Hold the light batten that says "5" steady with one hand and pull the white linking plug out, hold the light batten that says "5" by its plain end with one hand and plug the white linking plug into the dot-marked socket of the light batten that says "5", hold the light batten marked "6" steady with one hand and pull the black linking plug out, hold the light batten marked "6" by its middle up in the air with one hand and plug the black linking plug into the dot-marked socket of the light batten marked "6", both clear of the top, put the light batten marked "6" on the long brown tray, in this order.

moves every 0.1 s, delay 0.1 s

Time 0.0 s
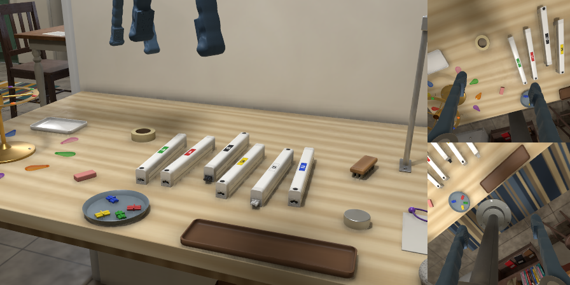C520 R489521392500600500565500424124e505458310 L458541503500600500565500424124e378455498

hold
L499500500
L497500502500501500500
L493501505500502500500
L489503508500504499500e487506502
L484504510500506499500e481509503
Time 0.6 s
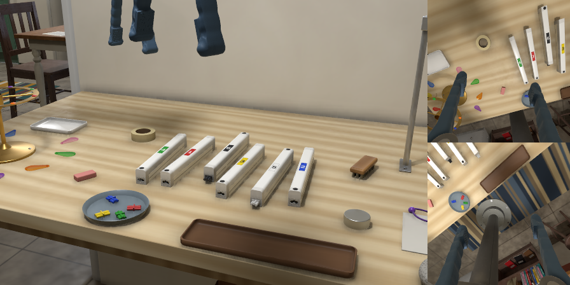C520 R489521392500600500565500424124e505458310 L457541504500600500564500423124e377456499

L480506512500508499500e476513504
L476509512499511499500e472518505
L475514511498513498500e470523505
L474518508498516498500e468529506
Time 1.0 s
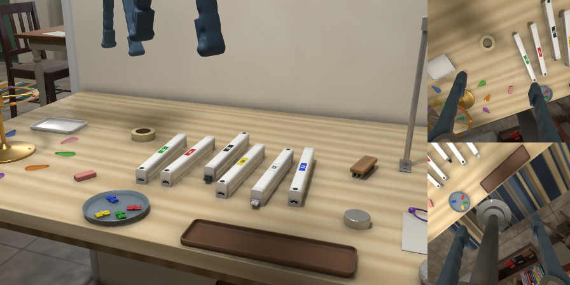C520 R489521392500600500565500424124e505458310 L450543508502600499556498417124e369460500

L476522504498518497500e469535506
L480526499497521497500e472540506
L486530492497525496500e477545506
L493532485497528495500e483549506
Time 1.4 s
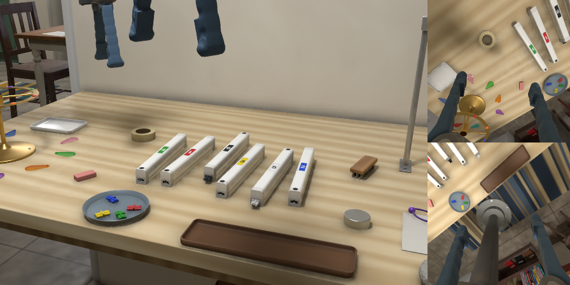C520 R489521392500600500565500424124e505458310 L443551509505600495537494407124e358471502

L501534478497532494500e490553506
L509533471497534494500e498555506
L518531465498537493500e507556506
L525528459499539492500e516555505
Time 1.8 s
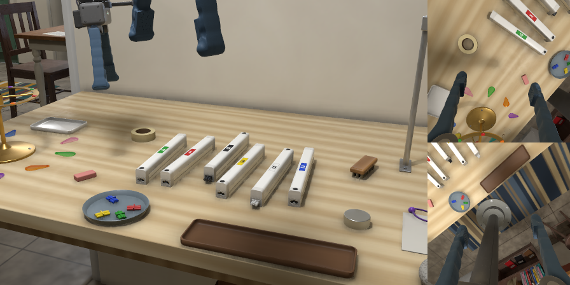C520 R489521392500600500565500424124e505458310 L443562502509599489500489401124e354488504

L532523455501541491500e524552504
L537517452502542490500e531546504
L540511451504542490500e537540503
L541506451505541490500e541533502
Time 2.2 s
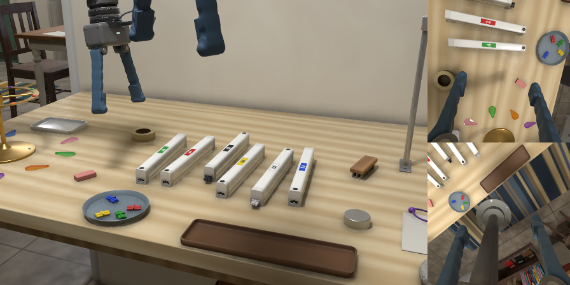C520 R489521392500600500565500424124e505458310 L454569487513598484453492412124e361506506

L540502452506540490500e543526500
L538498455507538490500e543519500
L534495458508535490500e541514499
L530493462508532491500e538509498
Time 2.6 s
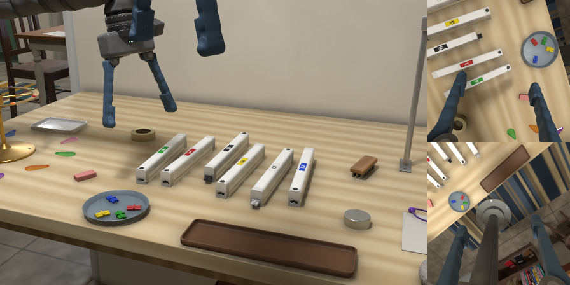C520 R489521392500600500565500424124e505458310 L467570471517597484418505443124e375516506

L526492467508528492500e534505498
L522492472507523494500e530502498
L517493479506518495500e524501498
L512494485504513496500e517500498
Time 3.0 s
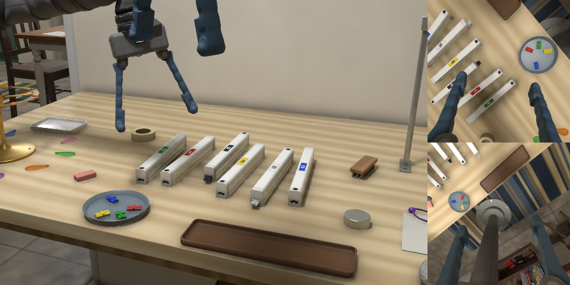C520 R489521392500600500565500424124e505458310 L475568460520597487405516472124e387518505

L507496491502508498500
L503498495501504499500
hold
hold
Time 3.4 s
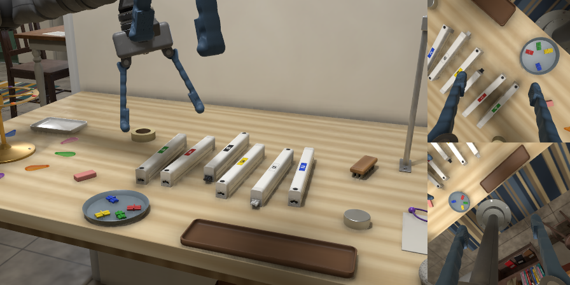C520 R489521392500600500565500424124e505458310 L478566457521597488404519482124e392518504

hold
R501513505500497500460 L513506497498504501460
R503528511501494499460 L526512493497510503460
R505545518501491499460 L541520488495516505460
R506553522502490498500 L550523486495519506500
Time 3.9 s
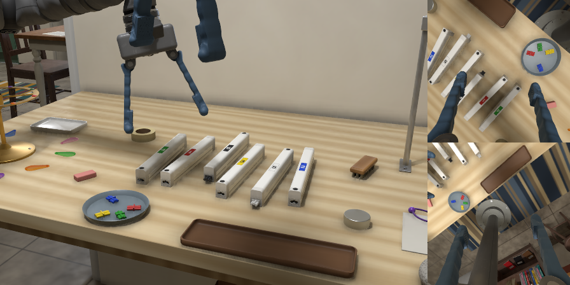C520 R489523393500600500566500425124e505460311 L479567456521597487403519484124e396520503

R505558523503489498460 L554525484495521506460
R505559524503488498460 L555526484495521506460
R505560523503488498460 L555526484496521506460
R505558523503488498463 L553525485496521507460
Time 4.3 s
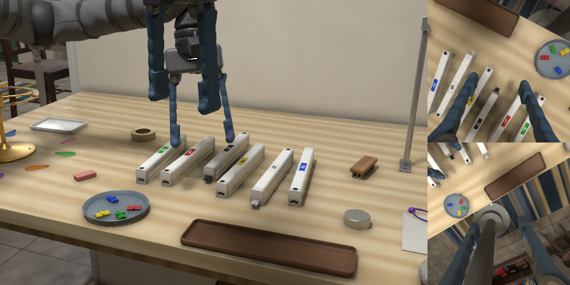C520 R491543401502600502575500434067e508470318 L498576451508597476401510508077e416527495

R505553521503489498500 L549523486497519506478
R504546519503490498500 L543520488498517505500
R504538516502492499500 L535517490499514504500
R503530513502494499500e501523509 L528513492500511503500
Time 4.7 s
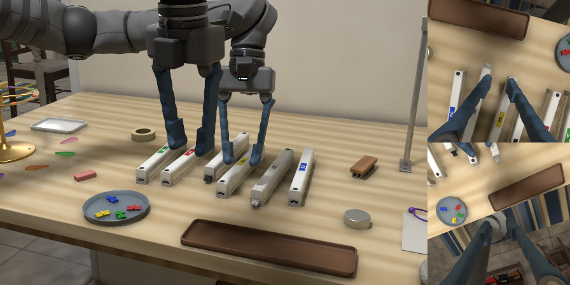C520 R493562408503600505583500445030e509481325 L515584446493595471405503530030e437529480

R502519507 L518508495500507501500
hold
R500502501 L503501500501501499500
hold
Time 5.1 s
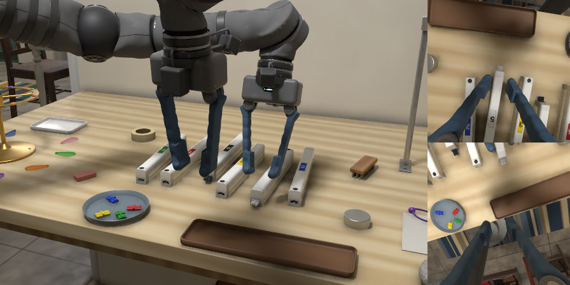C520 R493569411504600506586500449030e509487327 L522587444487595471408500540030e447528470

hold
R500500500
hold
L499500500
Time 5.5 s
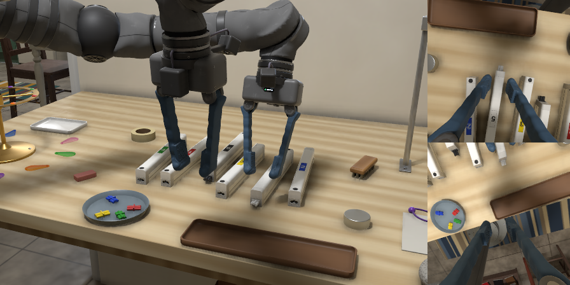C520 R493570411504600507586500449030e509487327 L522587444488595472409500540030e447528470

hold
hold
hold
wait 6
L499507500
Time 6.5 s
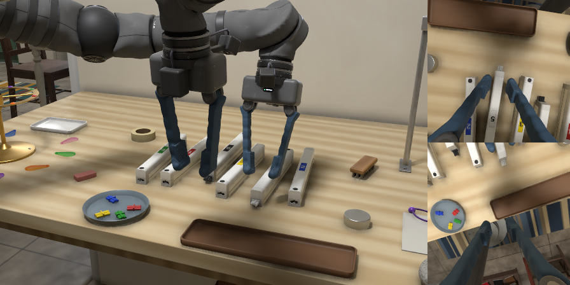C520 R493570411504600507586500449030e509487327 L522587444488595472409500540030e447528470

L499514500
L499520500
L500521500
L500520500
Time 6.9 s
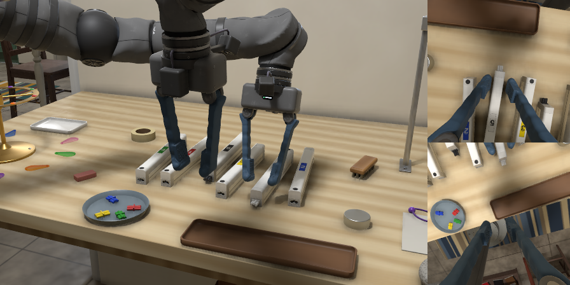C520 R493570411504600507586500449030e509487327 L522592444488595472409500540030e447530469

L500517500
L500514500
L500510500
L500506500
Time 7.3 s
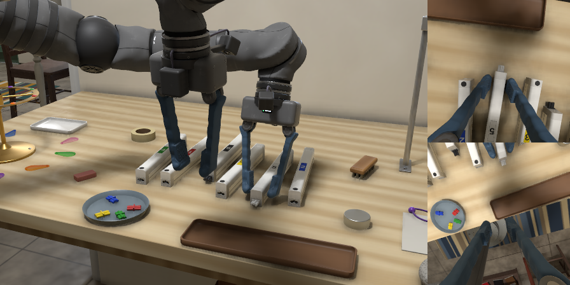C520 R493570411504600507586500449030e509487327 L522597444488595472409500540030e447533468

L500503500
hold
hold
hold
L500500500500500500470
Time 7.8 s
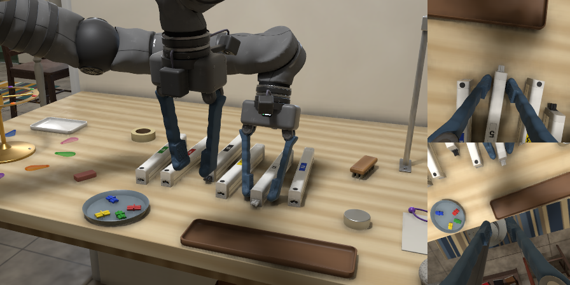C520 R493570411504600507586500449030e509487327 L522598444488595472409500540030e446533467

hold
hold
hold
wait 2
L500498500
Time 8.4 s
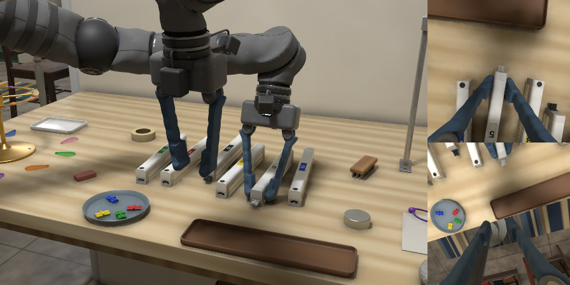C520 R493570411504600507586500449030e509487327 L522598444488595472409500540020e446533467

L500495500
L500488500
L500480500
R500502501500499500500 L498472500
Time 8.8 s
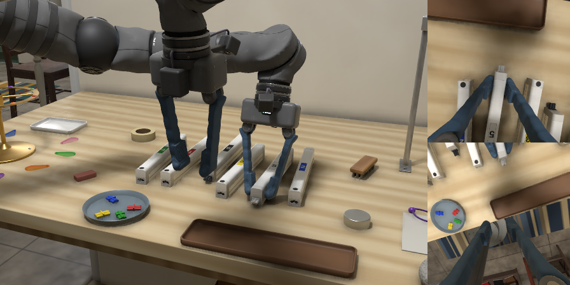C520 R493570411504600507586500449030e509487327 L522597444488595472408500540020e446533468

R500505502 L494465498
R501514506501497499500 L483468494
R503527512501494499500 L468478488
R504537516502492499500 L457490484
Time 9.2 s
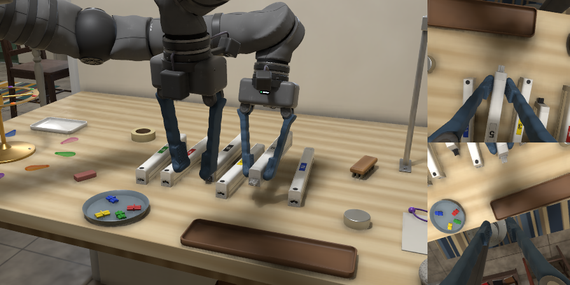C520 R493570412504600507587500450030e509488328 L521588443488595472408501540020e445529472

R504539518502492499500 L454498483
R505531519502494499500 L463500485
R507519520 L476501490
R508509521 L488500496
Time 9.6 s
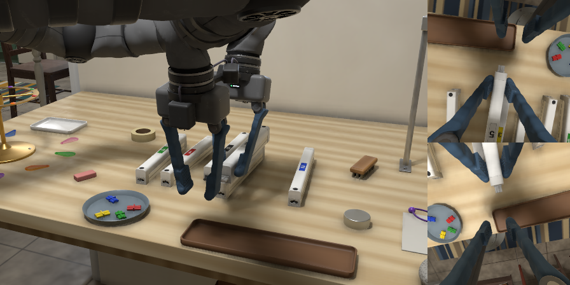C520 R495583417504600509591500458030e508495333 L506584438489595472408501540020e435531481

R508503518 L496500498
R507501516
R506500513
R505500510
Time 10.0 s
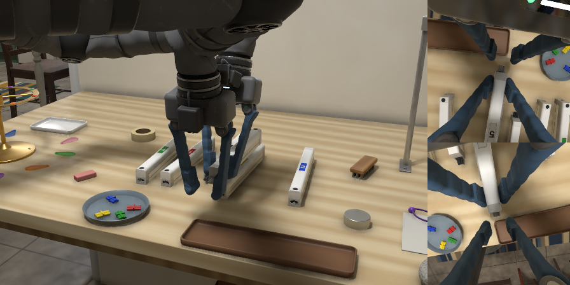C520 R498585424504599509591500459030e506497338 L503584437488595472409500540020e433531483

R503500508500499500500
R502500505
hold
hold
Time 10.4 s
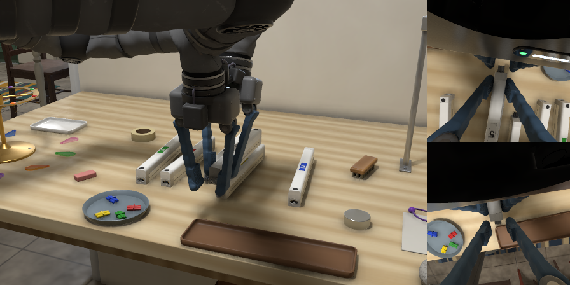C520 R499585427504599509591500460030e505498341 L503584437488595472409500540020e433531482

hold
R500500500500500500470
hold
hold
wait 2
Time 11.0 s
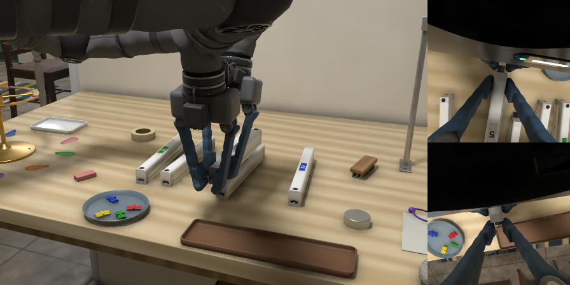C520 R499585427504599509592500460014e505498341 L503584437488595472409500540020e433531482

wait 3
R499500498
R498500496
R497500494
R496500492
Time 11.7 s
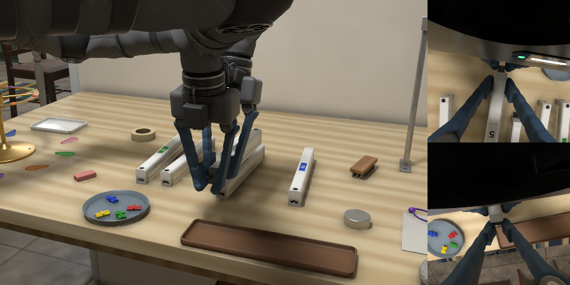C520 R499585427504599509592500460011e505498341 L503584436488595471409500541020e433531482

R496500491
R495500490
R495500490
R495500490
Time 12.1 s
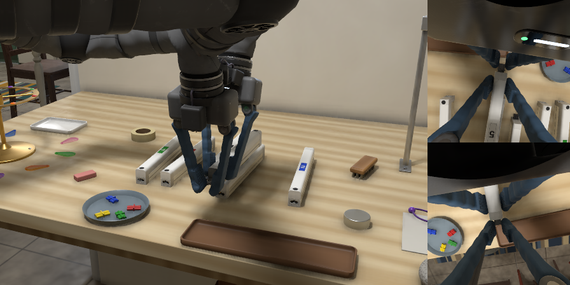C520 R498585424504599509592500460011e506497339 L503584436487595471409500541020e433531482

R496500491
hold
hold
hold
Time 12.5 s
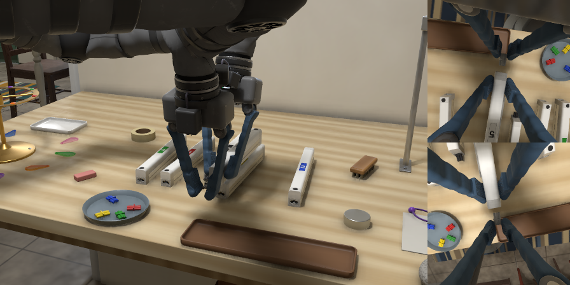C520 R497585421504599509592500460011e507497336 L503584437488595472409500540020e433531482

hold
R496500499500502500500 L501500498500496500500
R491500498500504500500 L503500495500491500500
R485500496500507500500 L505500492500485500500
R481499495500509500500e500503499 L507500490500482500500
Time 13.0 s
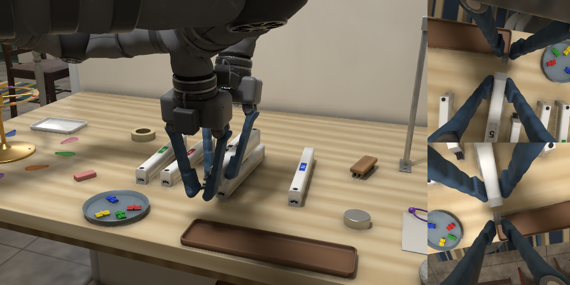C520 R495585421504599509591500458011e507497336 L504584436489595471407500537020e433531483

R477499495500511500500 L508500489500479500500
R475500495500512500500 L509500489500477500500
R475500496500512500500 L509500490500476499500
R475500498500512500500 L509500491500476499500
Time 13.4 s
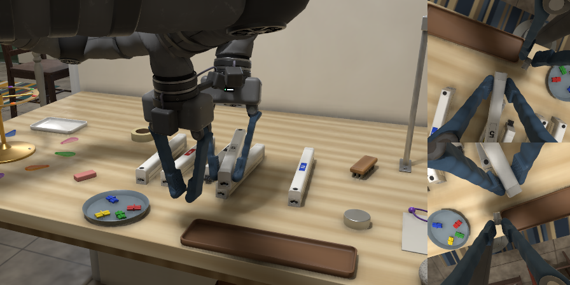C520 R488585419506599509585500448011e507497336 L506584432495595469401500515020e432532483

R476500499500512500500 L509500493500476500500
R477500500500512500500 L509499493500477500500e497504500
R477500500500512500500 L510499495500477500500
R477500501500512500500 L509499495500477499500
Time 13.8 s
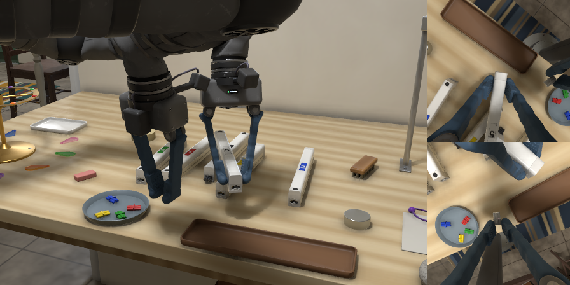C520 R481585419507599508578500438011e506498339 L509585430503595469401500490020e431532483

R478500502500512500500 L509500497500476499500
R479500504500512500500 L508500498500476500500
R480500505500512500500 L508500500500476500500
R481500505500512500500 L507500500500476500500
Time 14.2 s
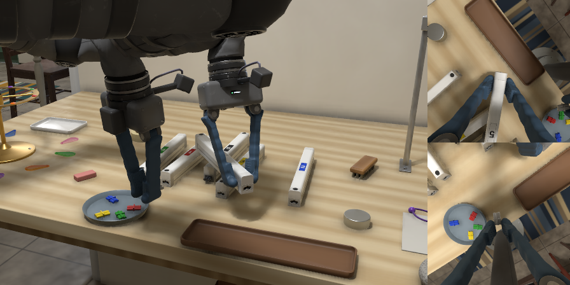C520 R473585420508599507567500426011e504499343 L512584429513595472408500460020e430533484

R482500505500511501500 L506500502500476500500
R483500506500511501500 L506500502500476500500
R484500507500512500500 L505499504500476500500
R484500508500512500500e491508514 L504499504500477500500
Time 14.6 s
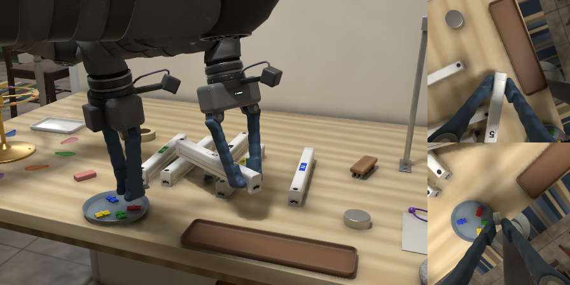C520 R467585421508599506557500418011e502500347 L515584429520595476423500436020e429533485

R486500508500512500500 L503500506500477500500
R487500509500512500500 L502500506500477500500
R489500509500512500500 L502500507500476500500
R489500509500512500500 L501499507500476500500
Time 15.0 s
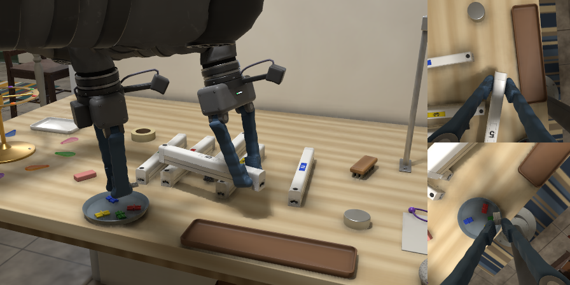C520 R462585424509599505545500410011e499502352 L516585430525595482443500418020e428532485

R490500509500512500500 L499500507500476500500
R491500509500512500500 L498500508500476500500
R492500509500512500500 L497500508501476500500
R494500509500512500500 L496499509500477500500
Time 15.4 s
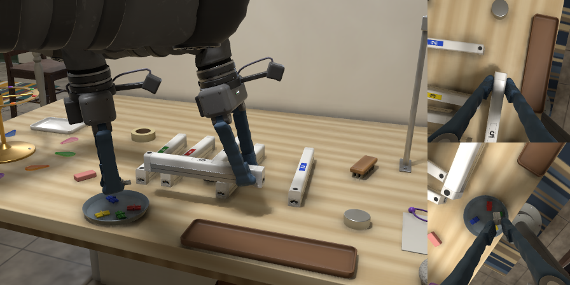C520 R458585427510599503532500405011e496504356 L516584433529595490469500405020e428531486

R495500508501511500500 L495500508500478501500
R497500507501510500500 L494500508500480500500
R497500506500508500500 L495500507500483500500
R498500505500507500500 L495500506501486500500
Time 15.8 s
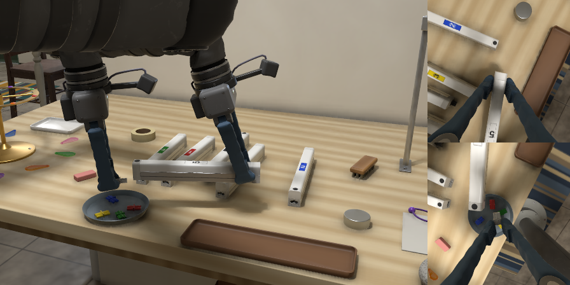C520 R456585430510599502519500402011e493505359 L514584436531595498494500400020e427530487

R498500504500505500500 L496500504500489501500
R499500503500504500500 L497500503500492501500
hold
L499499501500498500500
